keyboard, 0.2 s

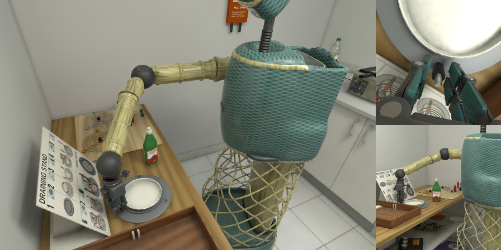R -270 795 597, 0 100 0, 72 0 -70, 32. Base. Camera 845, 1 55 84, 100 -2 0

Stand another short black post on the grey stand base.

> r1
